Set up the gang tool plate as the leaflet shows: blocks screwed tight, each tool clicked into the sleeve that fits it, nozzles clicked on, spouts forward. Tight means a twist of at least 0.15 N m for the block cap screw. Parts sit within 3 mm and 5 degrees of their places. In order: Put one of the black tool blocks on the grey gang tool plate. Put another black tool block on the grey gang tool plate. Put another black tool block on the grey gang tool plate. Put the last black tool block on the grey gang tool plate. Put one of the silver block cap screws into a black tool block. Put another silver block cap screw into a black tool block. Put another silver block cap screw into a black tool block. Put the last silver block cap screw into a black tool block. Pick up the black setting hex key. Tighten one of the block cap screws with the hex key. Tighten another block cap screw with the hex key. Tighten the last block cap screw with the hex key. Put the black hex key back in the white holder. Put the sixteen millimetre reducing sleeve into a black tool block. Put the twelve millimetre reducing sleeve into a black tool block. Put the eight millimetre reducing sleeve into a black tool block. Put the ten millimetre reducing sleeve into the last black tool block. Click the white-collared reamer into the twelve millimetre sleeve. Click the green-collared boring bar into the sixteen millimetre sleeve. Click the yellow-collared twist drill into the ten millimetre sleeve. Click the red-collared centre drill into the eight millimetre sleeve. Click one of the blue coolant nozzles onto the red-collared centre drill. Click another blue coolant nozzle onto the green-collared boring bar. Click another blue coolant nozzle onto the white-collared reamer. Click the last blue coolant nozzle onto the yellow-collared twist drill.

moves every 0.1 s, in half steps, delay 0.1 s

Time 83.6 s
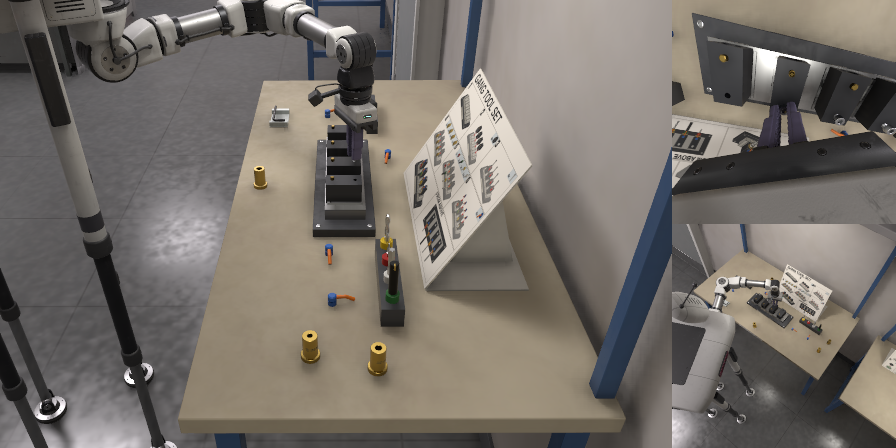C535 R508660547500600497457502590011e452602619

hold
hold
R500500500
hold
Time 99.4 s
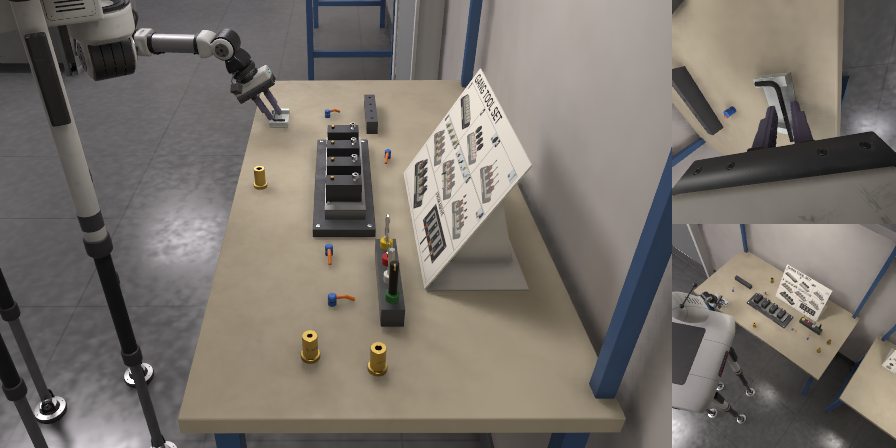C535 R455683646550586500414550499020e336632653

R500500500500500500480
hold
hold
hold
hold
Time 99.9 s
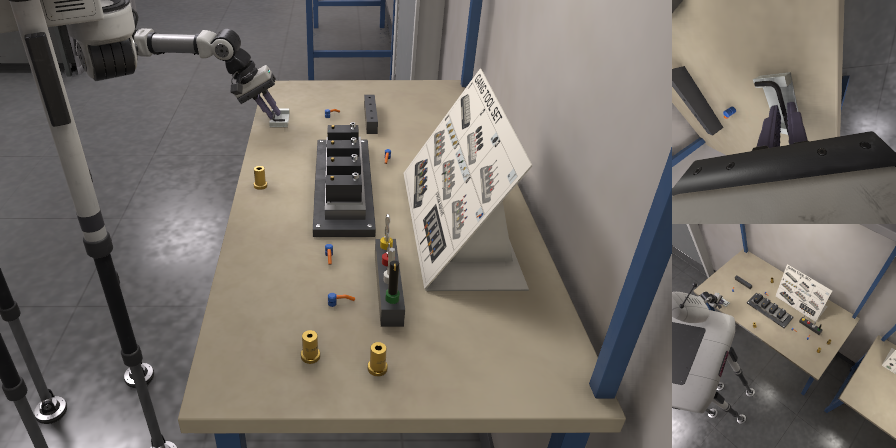C535 R455683646550586501414550499006e336632653

hold
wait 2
R500484500
R502464499504504500500
R511444488522518500500
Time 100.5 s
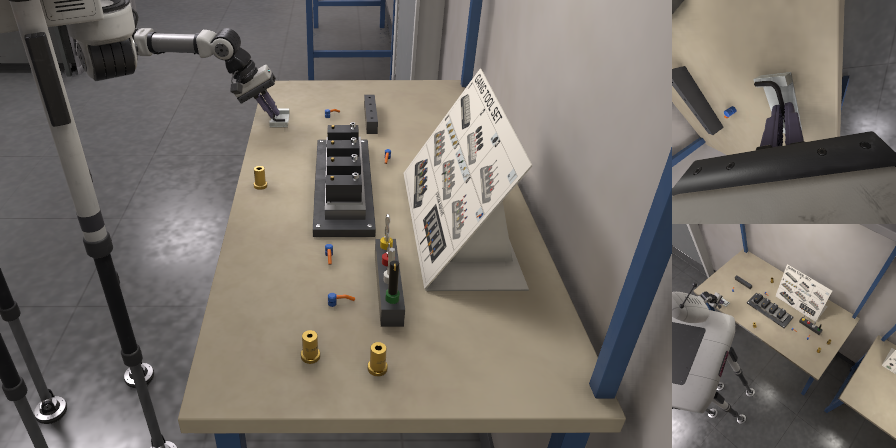C535 R455680646551586501414551499006e336630654

R525432477539532501500
R540432463547540503500e565436535
R552440451551544506500
R557446445552544507500
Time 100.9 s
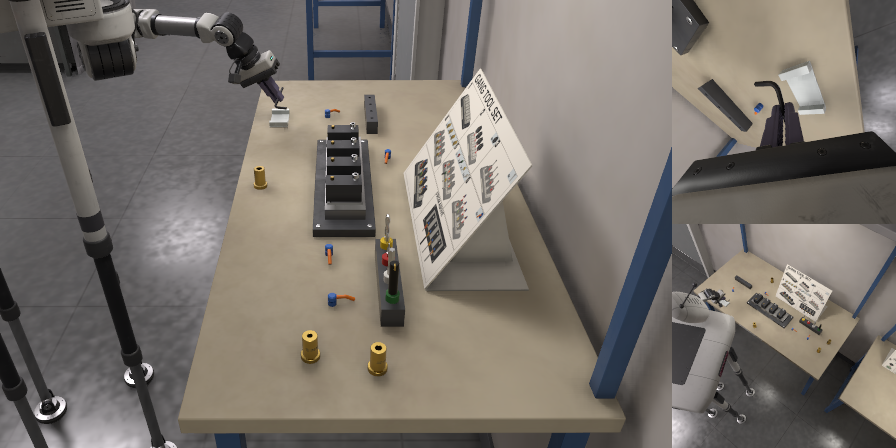C535 R462666640551585513417544535006e349616661

R560450441551542510500
R560454438551542513500
R562458437552542514500
R563462439553542516500
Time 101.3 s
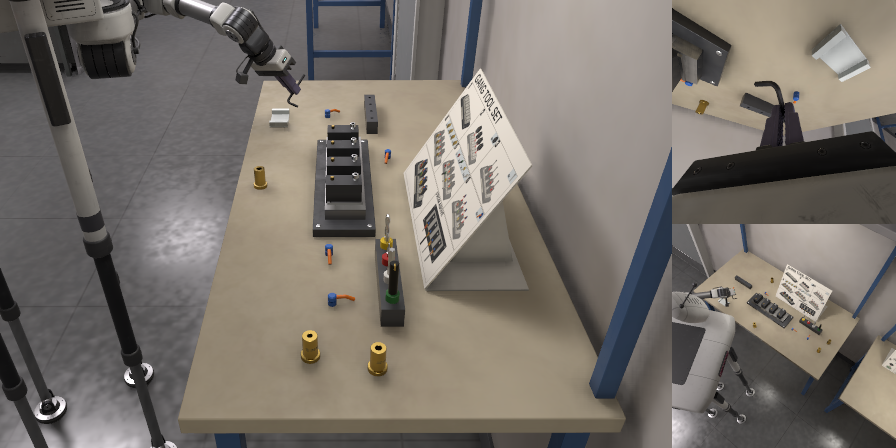C535 R475655626551581529433516573006e378597664

R564466436552540519500e644424465
R565468435552538522500e643438452
R565468435553538523500e638468445
R564472433552536526500e631474433
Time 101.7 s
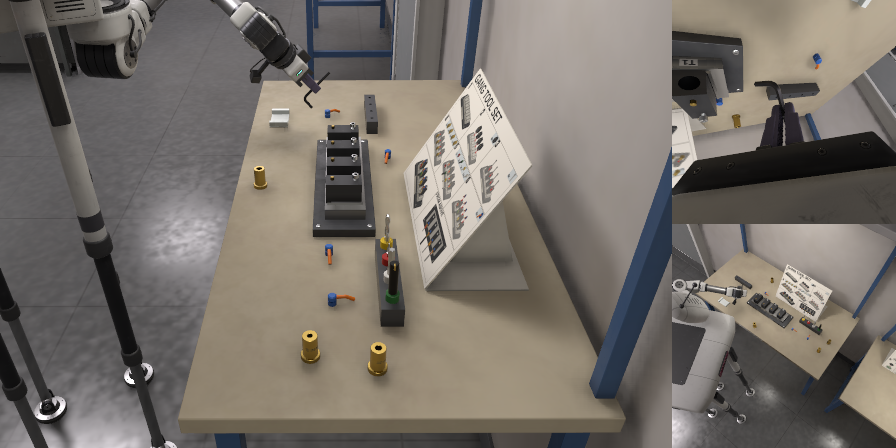C535 R489648612551573545459474588006e409584653

R566478432550534527500e621462418
R568480431552534529500e612458405
R568484431551532532500e604468398
R564494433549530533500e592482399
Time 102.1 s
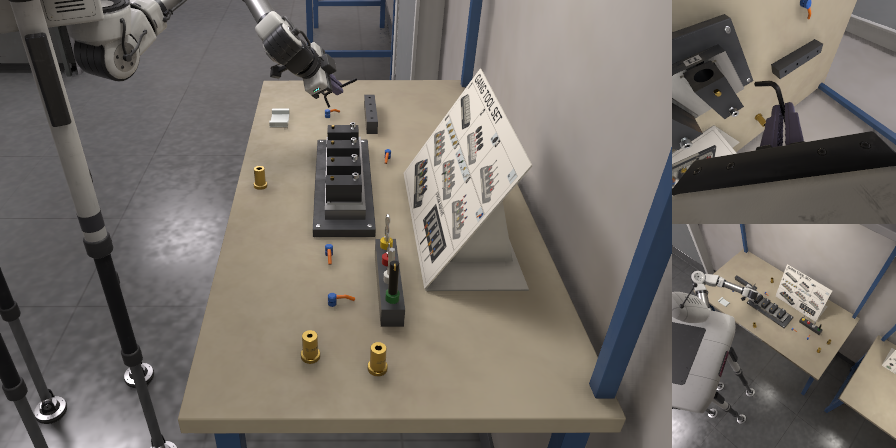C535 R504643597550563559491436576006e434576633

R559506436546528532500e581496401
R548516448539522527500e565508416
R534526464531516523500
R519526481521512515500
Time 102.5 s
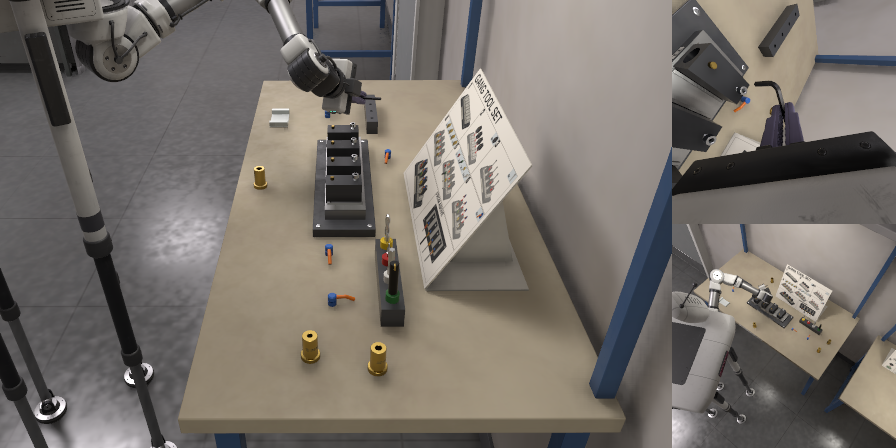C535 R515645584549553569520416550006e448577614

R507520493513508509500
R500510500506504506500
hold
hold
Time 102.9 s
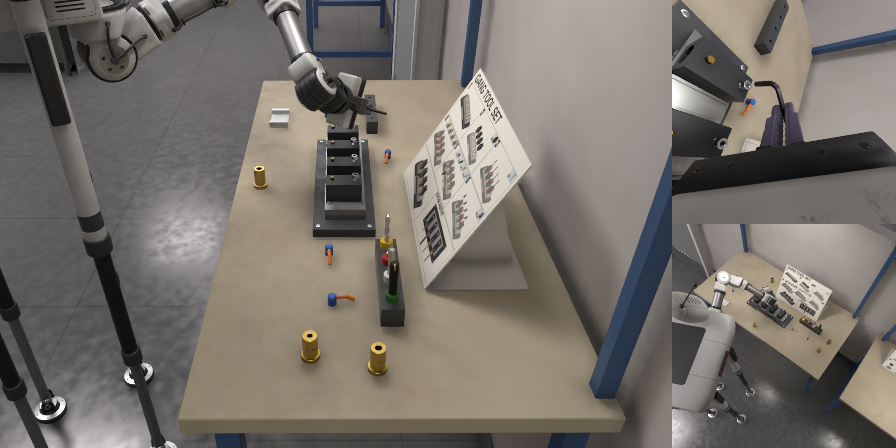C535 R517648583549550572528413541006e450578612

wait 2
R501508497
R501514497497500499500
R501514497
R500512500
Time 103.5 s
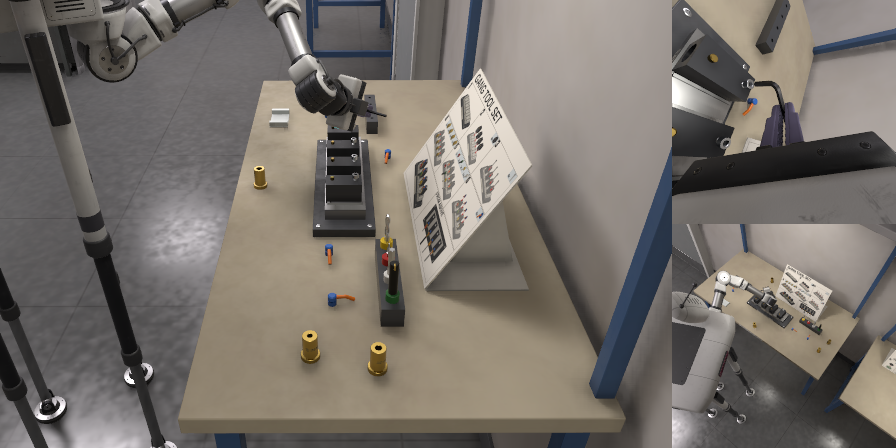C535 R517650582549551571528414542006e451580612

R500508500
R501506502
R503506501
R504506502
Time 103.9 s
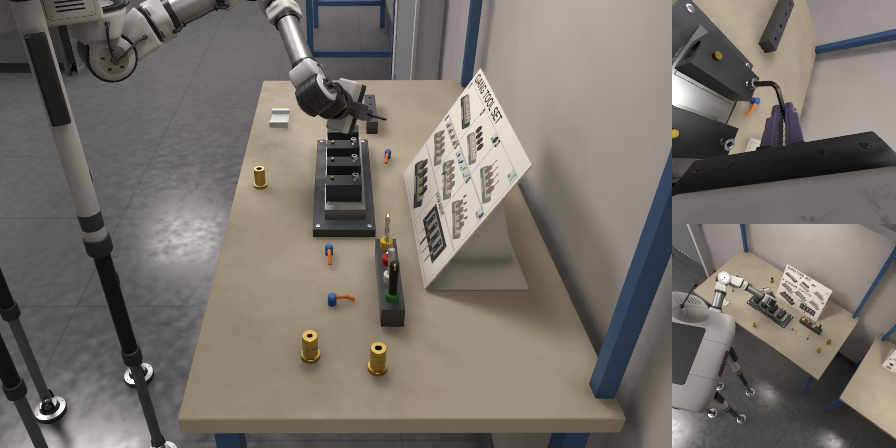C535 R517652582549551571528414542006e451581611

hold
R501506502
hold
hold
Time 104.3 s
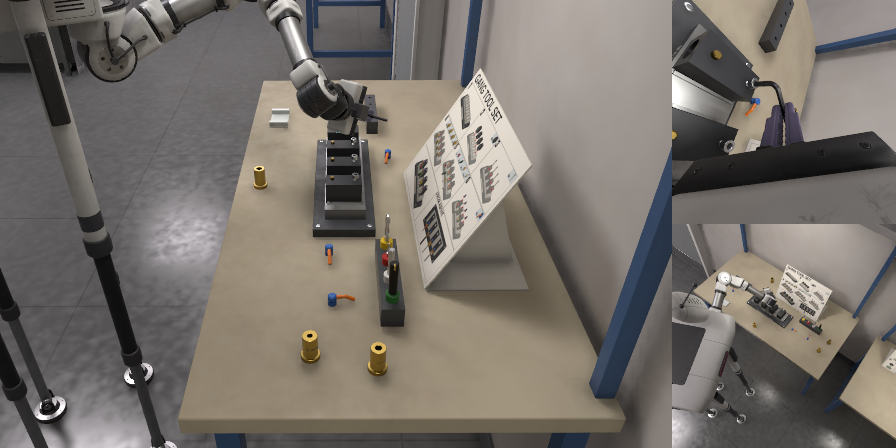C535 R518653583549550571528414542006e451581611

R500502500
R500498500
hold
R498496501
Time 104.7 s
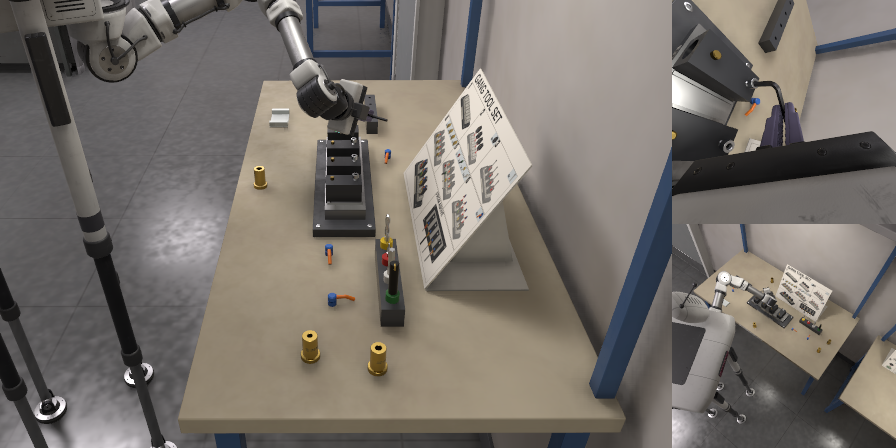C535 R518652583549551571528414542006e451581611

R498498501
R500502500
hold
R500504500
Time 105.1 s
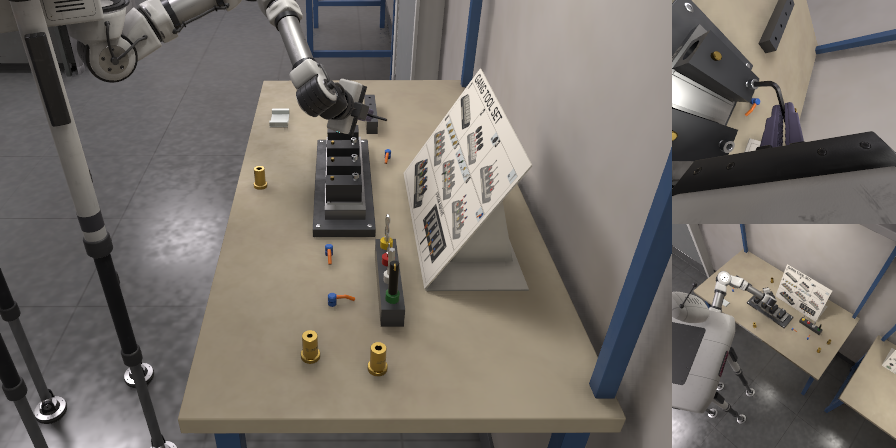C535 R518652583549551571528414542006e451581612

R500504500
R500506500
hold
hold
R500502500
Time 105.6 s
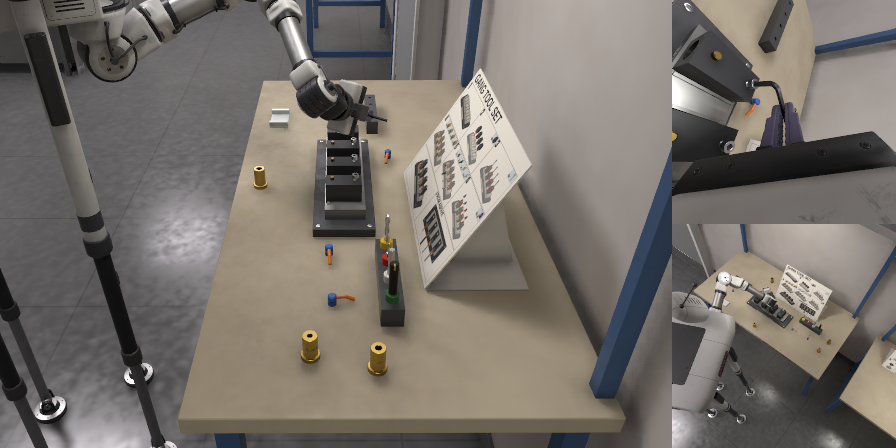C535 R518653583549550571528414542006e451581611

R500498500
R500496500
hold
hold
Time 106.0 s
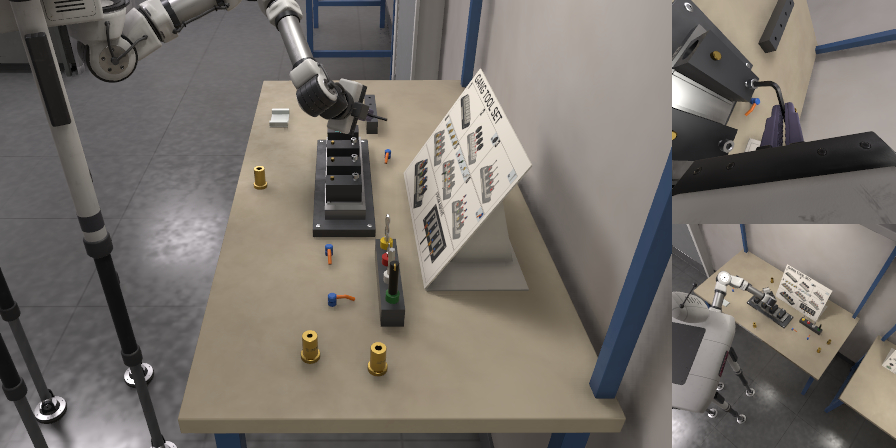C535 R517652583549551571528414543006e451580612

R501502502
R501504502
R500504500
R499504498
R500504500
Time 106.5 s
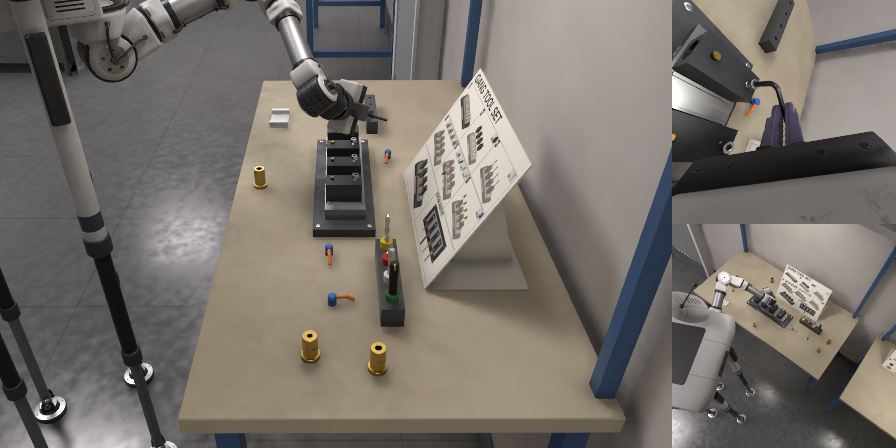C535 R518653583549551571528414542006e451581611

R500504500
hold
hold
R500502500
hold
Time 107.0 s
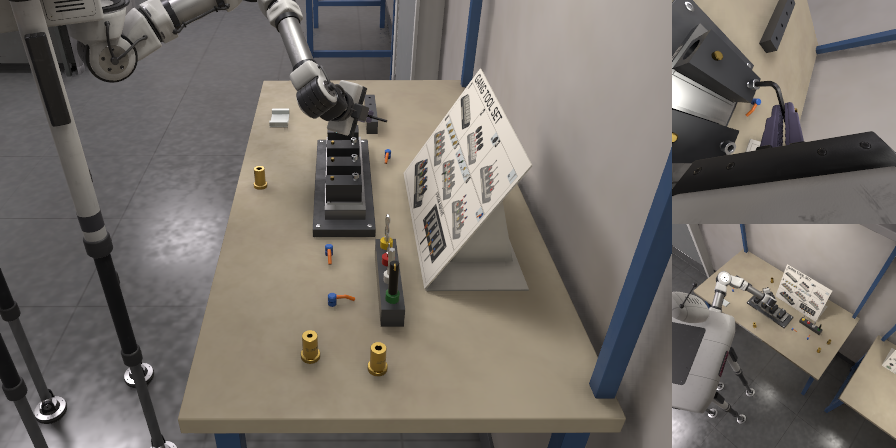C535 R518653583549551571528414542006e451581612

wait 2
R501502497
R501504497500500500514
hold
R500502500
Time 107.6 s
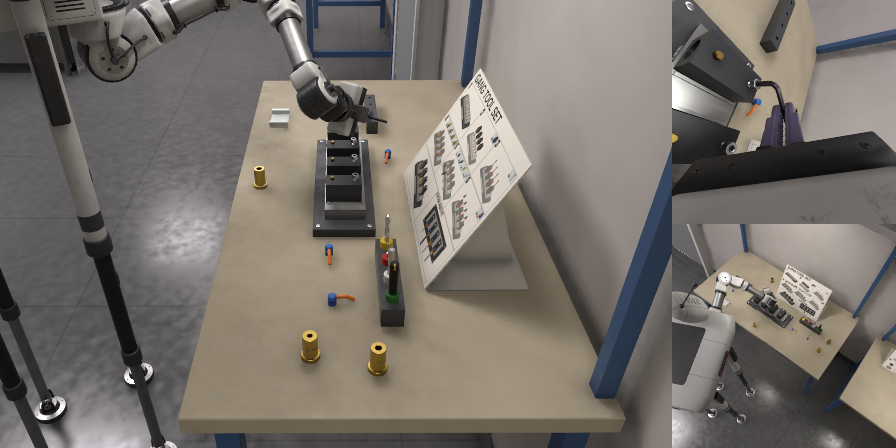C535 R518654583549550571528414542006e452581611

hold
hold
hold
R494492490
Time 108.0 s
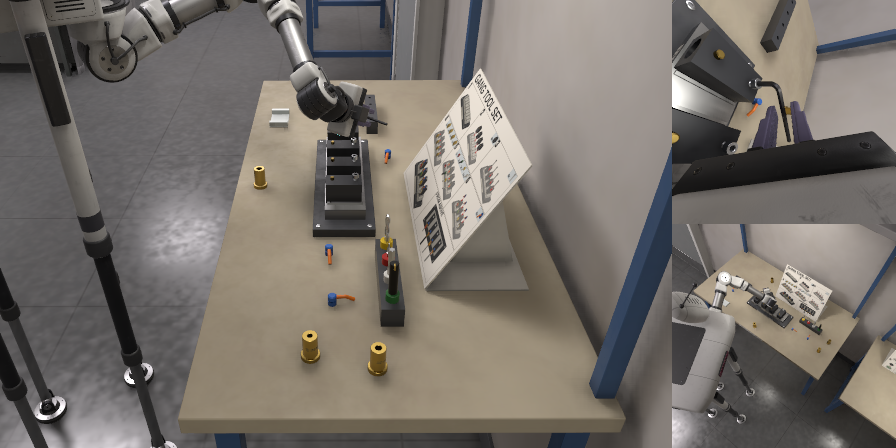C535 R518654583549551571528414542020e451581611

R488486481498500501500
R487482480489496502500
R490478485479492501500
R493474497464486504500e476498541
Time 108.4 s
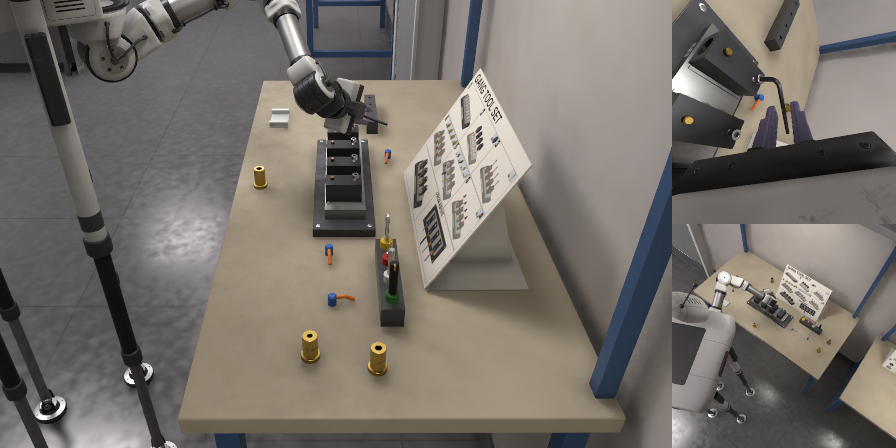C535 R515650579546557568528418550020e450579612

R500470507449480506500e466506562
R507476522443476510500
R513486532444472512500
R518502536445470514500
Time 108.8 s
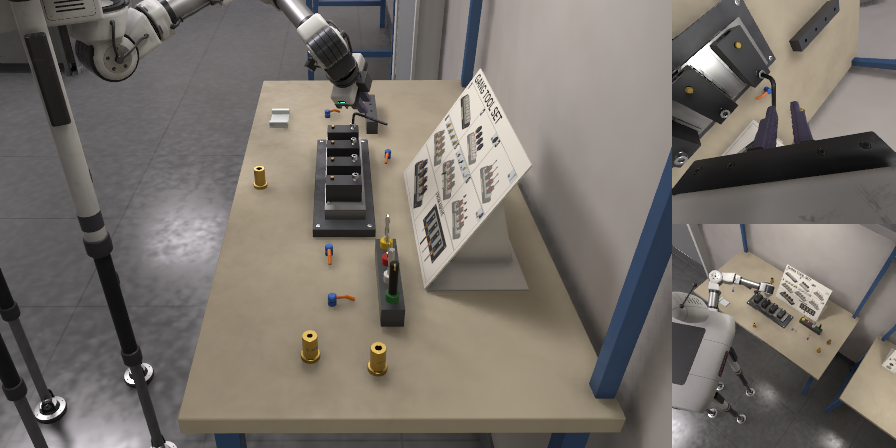C535 R516645583531583546520447582020e443582626

R518516536446468515500
R515526531448468519500
R510534522454470520500
R505536511464474518500
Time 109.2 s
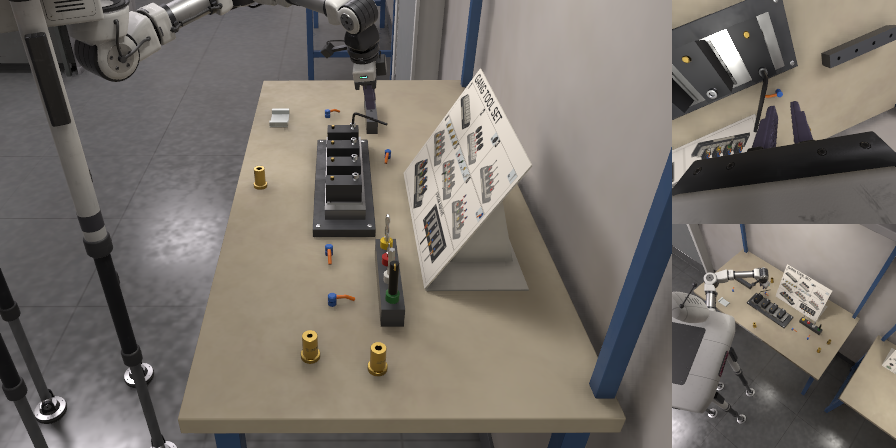C535 R519650589510598515503484599020e440593634

R500532504472478515500
R499522498480486510500
R499512498490492506500
R499506498495496503500
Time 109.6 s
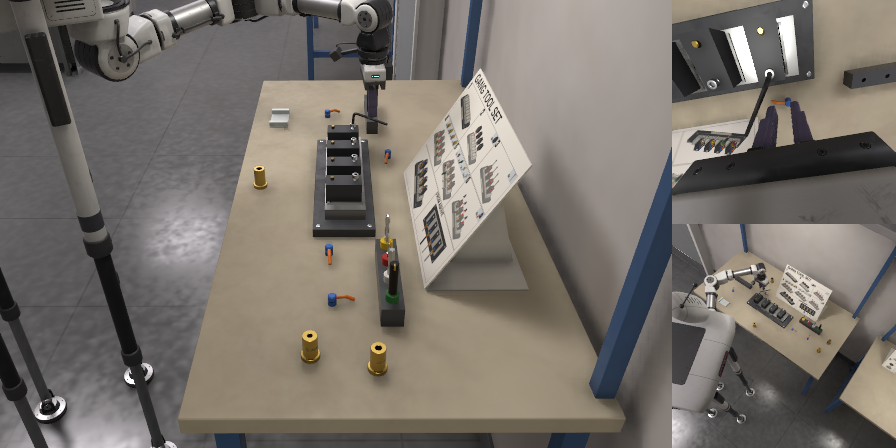C535 R519655590500600500492500600020e441600635

hold
hold
hold
R500502478
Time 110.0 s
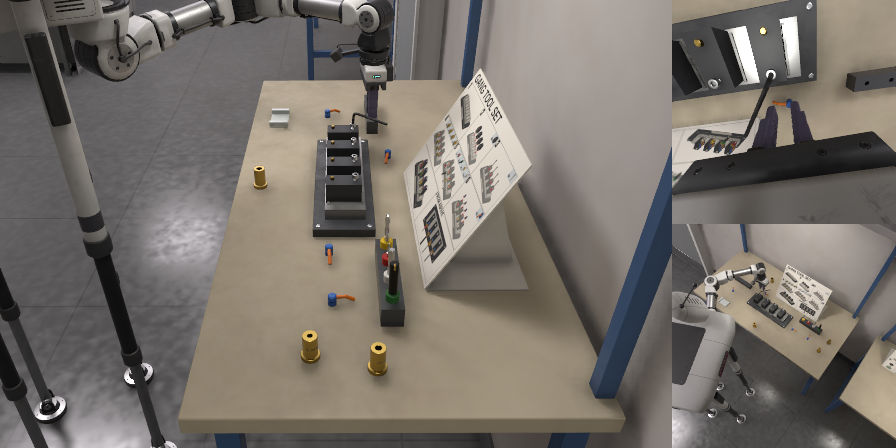C535 R519655590500600499491501600020e441600635

R497502454502498499500
R477502438502494499500
R453500437500494500500
R423500461500494500500
